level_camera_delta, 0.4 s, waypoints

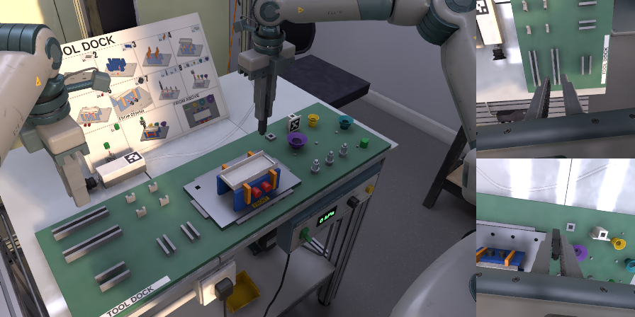R 70 509 772, 0 100 0, 79 0 61, 15. L -270 469 452, 0 100 0, 66 0 -75, 22. Base. Camera 1485, 1 65 76, 100 -2 0

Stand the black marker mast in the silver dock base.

R379497365500500500485 L499500500 B500500500
